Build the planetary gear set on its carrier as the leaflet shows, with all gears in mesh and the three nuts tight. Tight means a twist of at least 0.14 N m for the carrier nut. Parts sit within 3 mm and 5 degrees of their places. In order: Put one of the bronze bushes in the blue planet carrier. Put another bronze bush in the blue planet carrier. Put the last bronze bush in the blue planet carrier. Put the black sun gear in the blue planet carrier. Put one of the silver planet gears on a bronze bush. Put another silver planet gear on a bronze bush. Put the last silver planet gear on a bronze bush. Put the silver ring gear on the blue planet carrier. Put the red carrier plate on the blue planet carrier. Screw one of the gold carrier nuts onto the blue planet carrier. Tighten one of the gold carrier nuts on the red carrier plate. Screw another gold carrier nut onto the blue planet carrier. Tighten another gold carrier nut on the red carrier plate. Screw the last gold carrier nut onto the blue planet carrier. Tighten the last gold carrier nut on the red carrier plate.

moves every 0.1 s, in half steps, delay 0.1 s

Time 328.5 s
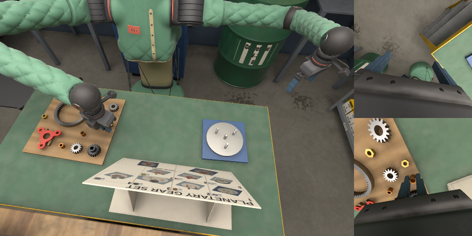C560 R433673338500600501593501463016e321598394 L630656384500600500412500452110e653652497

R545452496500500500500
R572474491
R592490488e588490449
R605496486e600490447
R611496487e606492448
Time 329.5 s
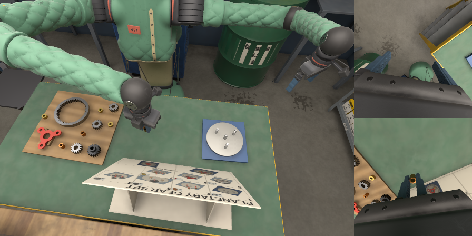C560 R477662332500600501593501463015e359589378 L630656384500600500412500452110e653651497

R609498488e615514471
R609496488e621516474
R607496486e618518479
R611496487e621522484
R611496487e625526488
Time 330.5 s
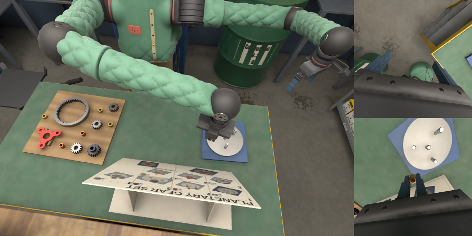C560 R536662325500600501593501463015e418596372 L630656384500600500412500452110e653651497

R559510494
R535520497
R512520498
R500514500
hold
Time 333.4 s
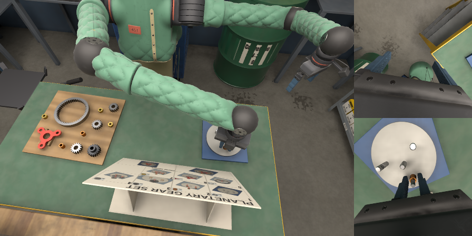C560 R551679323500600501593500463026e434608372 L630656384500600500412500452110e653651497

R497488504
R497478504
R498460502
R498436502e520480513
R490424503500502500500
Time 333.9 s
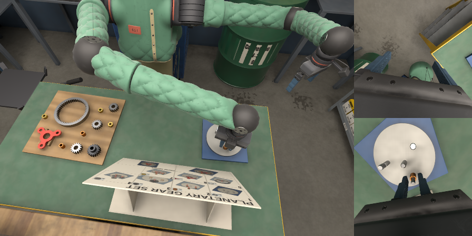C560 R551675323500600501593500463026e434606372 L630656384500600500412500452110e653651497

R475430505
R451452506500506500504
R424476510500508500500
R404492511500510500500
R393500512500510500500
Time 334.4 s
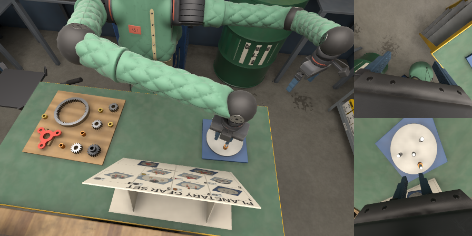C560 R541662323500600500592500460030e423597373 L630656384500600500412500452110e653651497

R389502513500512500500e406488494
R387504515500512500500e406490497
R387504515500512500500e407492502
R389504513502512500500e411498504
R388502511502512500500e410498506
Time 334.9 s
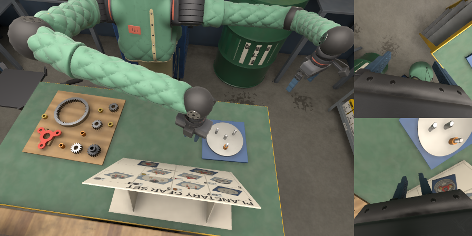C560 R513663326500600499587499451030e395591372 L630656384500600500412500452110e653652497

R385504513502512500500e408500510
R385504513500512500500e409500514
R385504515500512500500e411502518
R387502513500512500500e413504521
R387504513502510500500e414506523
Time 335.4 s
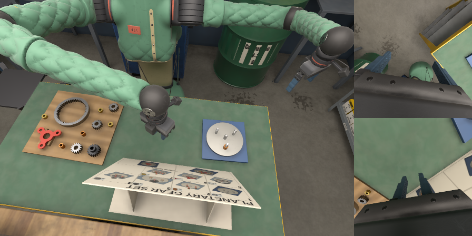C560 R484665329501600499581499441030e367588377 L630656384500600500412500452110e653652497

R389504513502510500500
R387504513500512502500
R387504513500512502500e419508534
R387502513500512500500e418508538
R387502513502512500500e418512540
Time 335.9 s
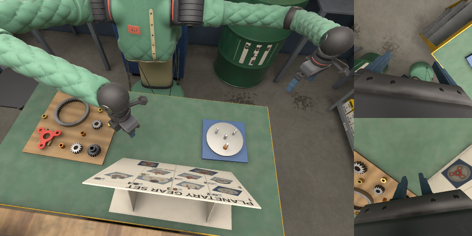C560 R454667332500600500575500433030e341589386 L630656384500600500412500452110e653652497

R387504513502512500500e422516542
R387506513500512500500e421518546
R387504513500512500500e425518548
R391504514500510502500e433518546
R399504513500510502500e440518544
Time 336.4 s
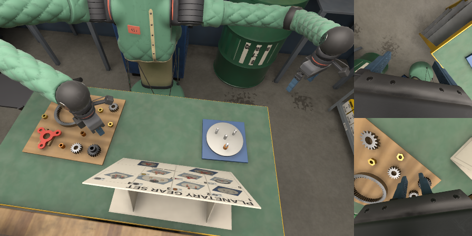C560 R425668335501600500567499426030e317592400 L630656384500600500412500452110e653652497

R422510512500508500500e455518532
R447520507500506500500
R471524504
R488520502
R496512501
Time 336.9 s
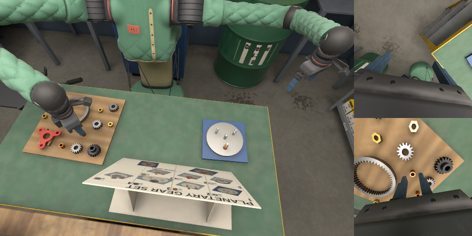C560 R407673336501600500562499422030e305596409 L630656384500600500412500452110e653651498

hold
hold
hold
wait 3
R500506502
R500516502
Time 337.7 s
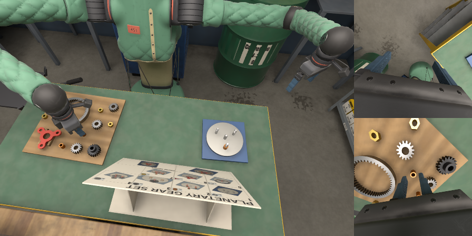C560 R407674336500600500562500422030e304597409 L630656384500600500412500452110e653651497

R500528502502500500500
R498530502
R498524502
R498514502
hold
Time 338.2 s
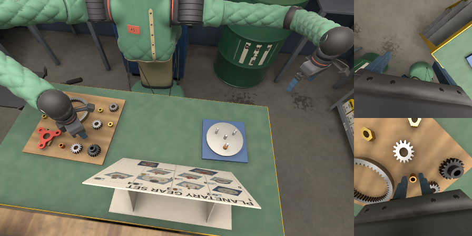C560 R407681336500600501562501422030e305600407 L630656384500600500412500452110e653651497

hold
R498498502498500500470
R498498502
hold
hold
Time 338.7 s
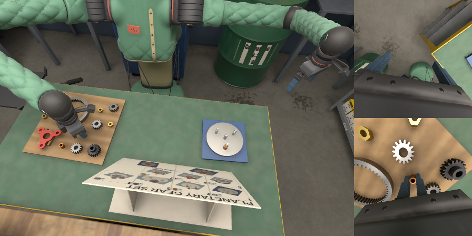C560 R407682336500600500562500422016e304601407 L630656384500600500412500452110e653652497

hold
hold
R500486502
R500472502e510486497
R497450504e510478501
R499432504e510474503
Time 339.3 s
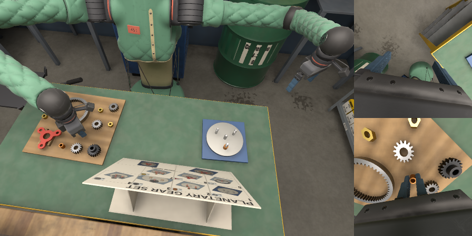C560 R407679336500600500562500422016e305599407 L630656384500600500412500452110e653652497

R506422503e512472502
R514430502e521474493
R538446501e537474479
R562472502e552480460
R587488501e568482446
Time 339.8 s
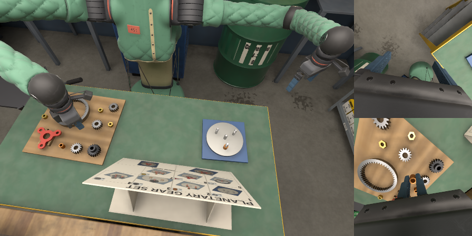C560 R413663337500600500562500422016e308591408 L630656384500600500412500452110e653652497

R600494503e578482442
R608498504e587486439
R606498504e589488441
R604496504e590490443
R606496504e594492446
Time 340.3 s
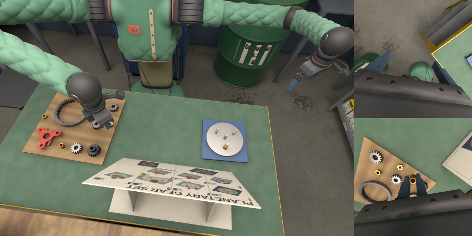C560 R440662337500600500562500422016e327586396 L630656384500600500412500452110e653652497

R609498502e598494448
R607498502e599496453
R608496504e603498455
R608496504e605500457
R606498504e604504461
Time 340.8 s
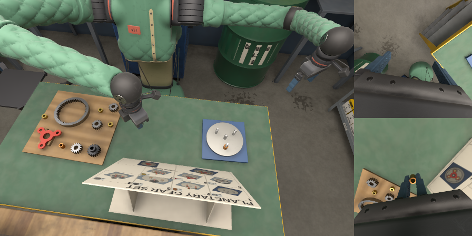C560 R469662337500600500562500422016e351583385 L630656384500600500412500452110e653652497

R606498504e608506464
R604498504e607510468
R607496502e611510472
R607496502e612512477
R606496504e614514479
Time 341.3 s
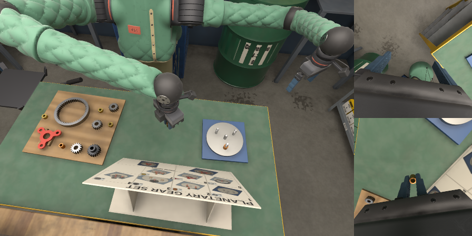C560 R498662338500600500562500422016e376582377 L630656384500600500412500452110e653651497

R608496504e615518483
R604498504e615522487
R606498504e616524491
R605496502e616526495
R596496503e611526499
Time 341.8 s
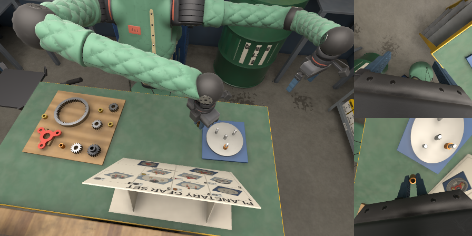C560 R527662338500600500562500422016e403585375 L630656384500600500412500452110e653651497

R580500505
R556510503
R532520502
R510520501
R502514502
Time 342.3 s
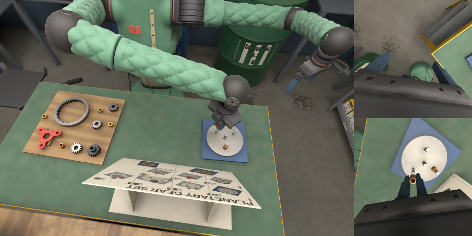C560 R543665339500600500562500422016e422589375 L630656384500600500412500452110e653651497

R498506502
hold
hold
hold
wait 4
R498504502
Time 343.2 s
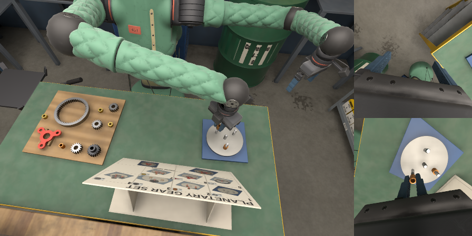C560 R543667339500600500562500422016e422590375 L630656384500600500412500452110e653651497

R497510504
R497514504
R498514502
R498522502
R498530502
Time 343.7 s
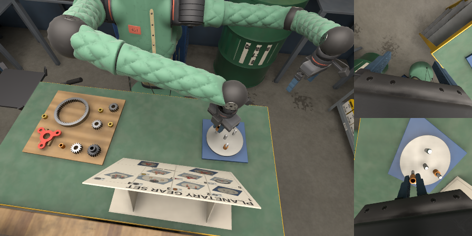C560 R543670339500600500562500422016e422592374 L630656384500600500412500452110e653651497

R498534502
R498530502
R498522502500500500500
R498512502
hold
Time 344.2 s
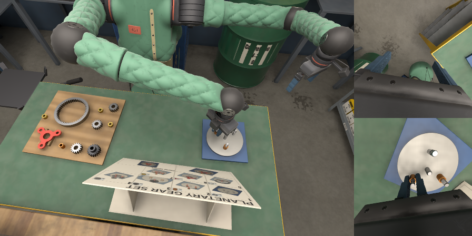C560 R543678339500600500562500422016e423596373 L630656384500600500412500452110e653651497

hold
hold
R498498502500500500510
hold
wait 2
R498490502
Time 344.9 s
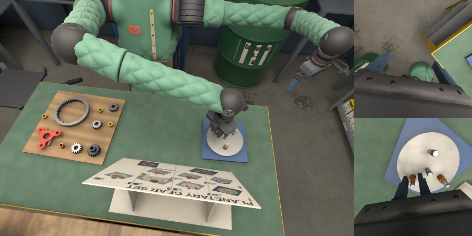C560 R543679339500600501562500422026e423597372 L630656384500600500412500452110e653651497

R497480504e516498504
R497460504
R497436504
R490426501500502500500
R478430499500506500500
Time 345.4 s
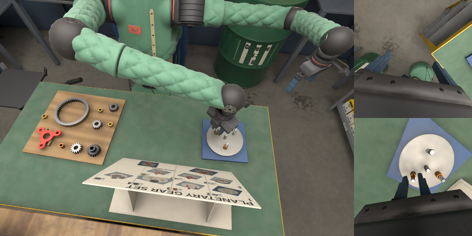C560 R543672339500600500562500422026e422592374 L630656384500600500412500452110e653651497

R454448496500510500504
R428472494500516500500
R404492493500520500500e432486497
R394502492500524500500e423486500
R388502491500526500500e417488501
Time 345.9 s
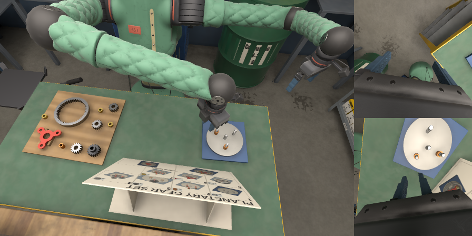C560 R529662337500600500553500415030e409585375 L630656384500600500412500452110e653651497

R390502493500524500500e421494502
R388502491500524500500e419496505
R388502491502526500500e420498508
R386504491502526500500e420498510
R386502491500526500500e421498514
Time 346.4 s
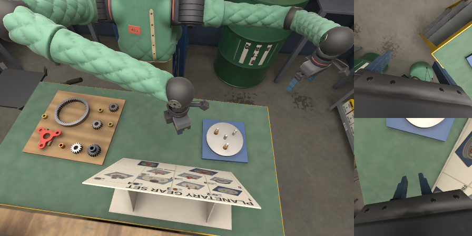C560 R500663334501600500532500405030e383580378 L630656384500600500412500452110e653652497

R388504491500526502500e423500516
R388502491500526500500e423502518
R388502491500524500500e425502520
R386504491500524500500e424506522
R388504491500524502500e430506523
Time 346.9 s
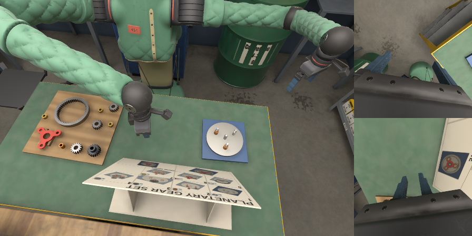C560 R471665331501600500510500400030e359578384 L630656384500600500412500452110e653651497

R388502491500526502500e432506525
R386502491500526500500e430508529
R390502491500524500500e434510529
R386504491502526500500e435512532
R390504491500526500500e439512530
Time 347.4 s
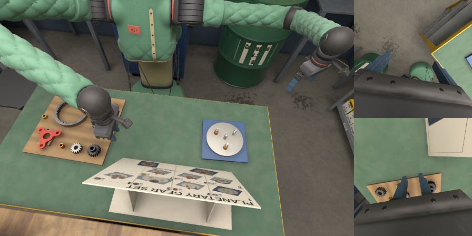C560 R442666328501600500487500401030e337579394 L630656384500600500412500452110e653652497

R386504491500526500500e437514534
R388502491500524500500e441514534
R388504491500524502500e445518533
R388502491500524502500e447518533
R392504492500524500500e449518534
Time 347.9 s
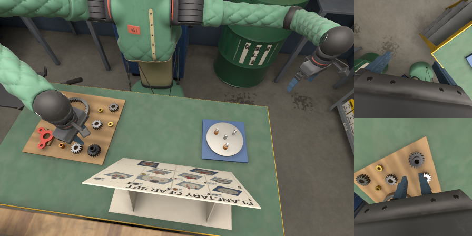C560 R413668325501600500465500406030e319581405 L630656384500600500412500452110e653652497

R400504493500522500500e448536525
R420510495500518502500e454552514
R446522497500512500500
R472526498500506500500
R488520500
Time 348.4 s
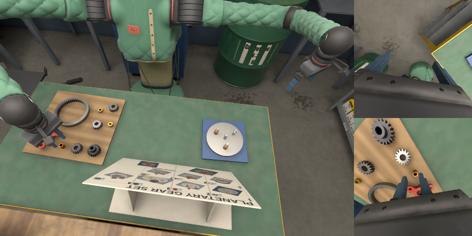C560 R391671323501600500449500414030e305590413 L630656384500600500412500452110e653652497

R498510502
hold
hold
hold
hold
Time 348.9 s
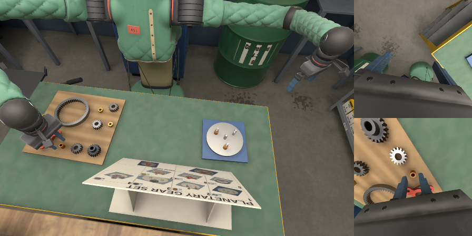C560 R389674323500600500448500415030e304591413 L630656384500600500412500452110e653652497

hold
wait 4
R498508502
R500518502
R499528504
R497530504
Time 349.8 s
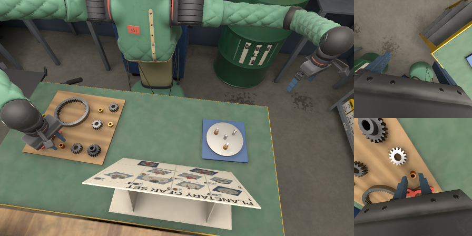C560 R389676323500600500448500415030e304592412 L630656384500600500412500452110e653652497

R498524502
R500514502
R500504502
hold
hold
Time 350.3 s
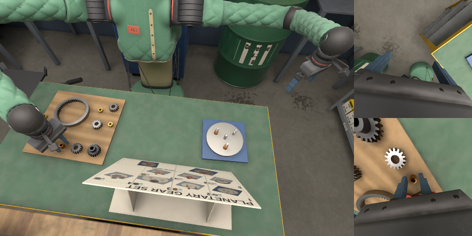C560 R390682323500600500448500415030e304595411 L630656384500600500412500452110e653652497

R498498502500502500470
hold
hold
hold
hold
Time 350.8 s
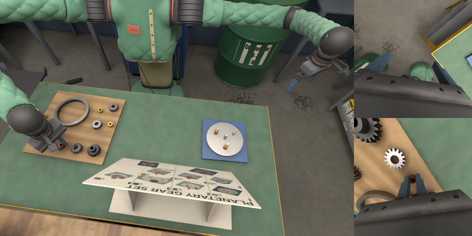C560 R390682323500600500447500415015e304595411 L630656384500600500412500452110e653652497

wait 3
R498486502
R498472502e511486495
R498450502
R499430504
R505424505
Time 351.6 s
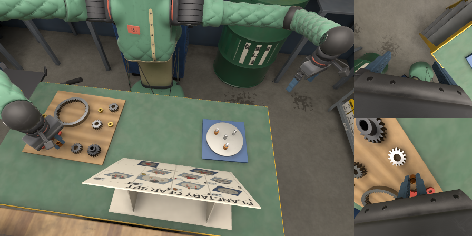C560 R390675323500600500447500415015e304592412 L630656384500600500412500452110e653652497

R516428502500502500500
R540448503500506500500e537470481
R566470507500510500500e551468468
R589486510500512500500e562474456
R600496509500514500500e569478449
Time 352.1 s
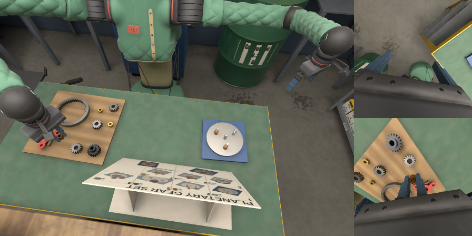C560 R400662324500600500443500418015e309584411 L630656384500600500412500452110e653652497

R606498510500516500500
R609498513500516500500
R607498512498516498500e581482450
R606496510498516498500e585480453
R608496510500516498500e589482453
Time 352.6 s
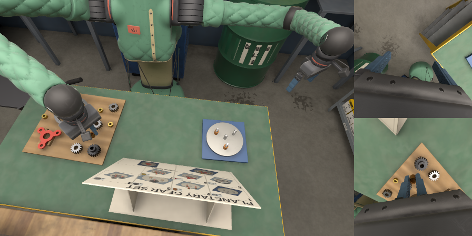C560 R429662326500600500432500427015e327578401 L630656384500600500412500452110e653652497

R608498510500516500500
R607498512500516500500
R607496512498516500500
R606496510498516498500e598492463
R608496510500516498500e603492465
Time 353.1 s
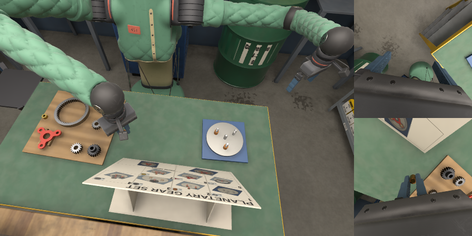C560 R458662329499600500422500438015e349573391 L630656384500600500412500452110e653651497

R608496510500516498500e603496467
R609498513500516500500e607500470
R607496512498516500500e608502474
R608496510498516500500e608506476
R608496510500516498500e610508478
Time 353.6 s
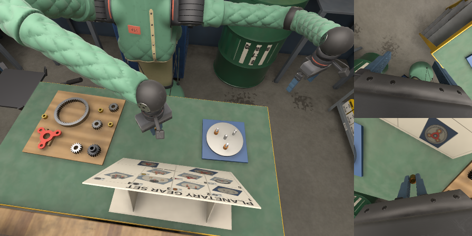C560 R486662331500600500413500450015e374570385 L630656384500600500412500452110e653652497

R608498510500516498500
R608498510498516500500
R609498513498516500500
R605496512498514498500
R608496510500516498500
